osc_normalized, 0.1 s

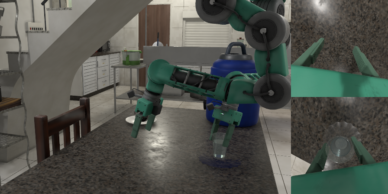R 57 50 869, 13 28 -95, 90 -43 0, 67. L 277 264 925, 31 3 -95, 10 -100 0, 88. Base. Camera -381 1086 1283, 60 -77 -21, -79 -62 1

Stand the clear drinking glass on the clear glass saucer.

[0.000, -0.001, -0.037, 0.000, 0.000, 0.000, -0.10, 0.000, 0.000, 0.000, 0.000, 0.000, 0.000, -0.69, 0.000, 0.000, 0.000]
